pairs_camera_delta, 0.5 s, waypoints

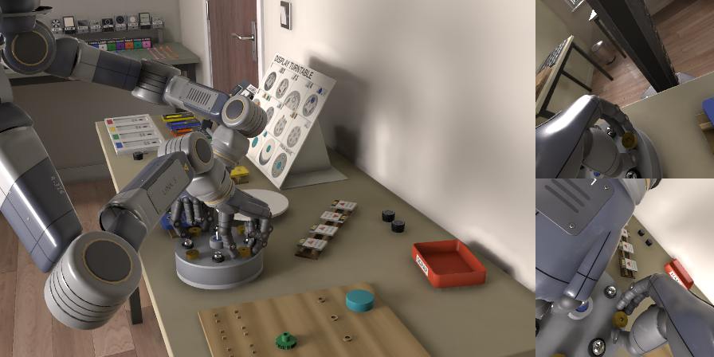R -43 126 1145, 2 93 37, 80 -23 55, 25, tips 15 27 124, 24 67 125, 7 67 125, -10 42 60, -21 39 54. L -140 97 1227, 2 93 36, 81 -23 55, 27, tips 15 -25 125, 24 -68 126, 6 -67 125, -9 -40 63, -21 -39 57. Base. Camera 596, -2 -93 -36

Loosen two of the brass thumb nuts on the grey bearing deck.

R: position x=+0 y=+1 z=+0 rotation rx=-0.3 ry=-0.3 rz=-0.1 grip=-6 thumb thumb_x=+0 thumb_y=+2 thumb_z=+0 index index_x=+0 index_y=-5 index_z=+0 middle middle_x=+0 middle_y=-3 middle_z=+0 ring ring_x=+0 ring_y=-2 ring_z=+6 little little_x=+0 little_y=+0 little_z=+6 | L: position x=+0 y=+1 z=+0 rotation rx=+0.1 ry=-0.5 rz=-0.2 grip=-11 thumb thumb_x=+0 thumb_y=-6 thumb_z=+0 index index_x=+0 index_y=+6 index_z=+0 middle middle_x=+0 middle_y=+5 middle_z=+0 ring ring_x=+0 ring_y=+0 ring_z=+3 little little_x=+0 little_y=+0 little_z=+2 | base forward=+0 left=+0 turn_left=+0.0
